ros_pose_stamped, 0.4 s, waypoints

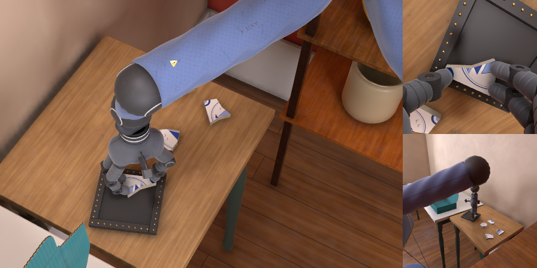R 681 184 49, 0 1 -100, 29 96 1, 47, tips 0 -34 177, 15 35 178, -15 36 178. Base. Camera 48 484 1311, 44 -32 -84, -56 -83 2
pose: {position: {x: 0.6814, y: 0.1843, z: 0.0491}, orientation: {x: -0.148, y: -0.989, z: -0.004, w: 0.001}}
gripper: {position: 0.0471}
thumb: {thumb_x: 0.0000, thumb_y: -0.0341, thumb_z: 0.1765}
index: {index_x: 0.0152, index_y: 0.0351, index_z: 0.1783}
middle: {middle_x: -0.0152, middle_y: 0.0359, middle_z: 0.1784}
base: {forward: 0.0000, left: 0.0000, turn_left: 0.000}

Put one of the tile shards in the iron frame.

pose: {position: {x: 0.6813, y: 0.1839, z: 0.0483}, orientation: {x: -0.148, y: -0.989, z: -0.004, w: 0.001}}
gripper: {position: 0.0539}
thumb: {thumb_x: 0.0000, thumb_y: -0.0395, thumb_z: 0.1765}
index: {index_x: 0.0152, index_y: 0.0371, index_z: 0.1783}
middle: {middle_x: -0.0152, middle_y: 0.0369, middle_z: 0.1784}
base: {forward: -0.0002, left: -0.0007, turn_left: 0.000}
